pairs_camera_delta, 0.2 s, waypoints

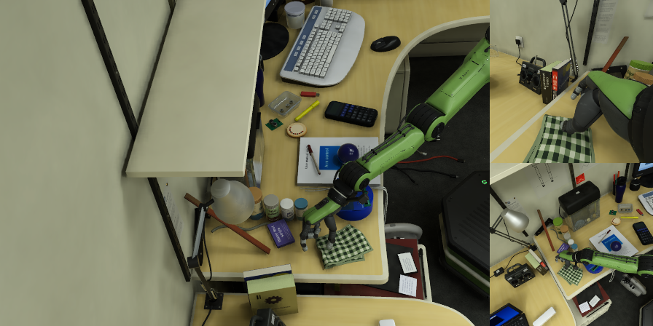R 202 232 1667, 0 96 29, -98 5 -17, 36, tips 14 11 124, 15 81 125, 6 43 74, -10 40 66. Camera 1452, -12 -66 -74

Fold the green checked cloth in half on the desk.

position x=+20 y=-2 z=-14 rotation rx=-0.1 ry=+4.5 rz=-2.7 grip=-1 thumb thumb_x=+1 thumb_y=+2 thumb_z=+0 middle middle_x=+0 middle_y=+0 middle_z=+0 ring ring_x=+0 ring_y=+0 ring_z=+0
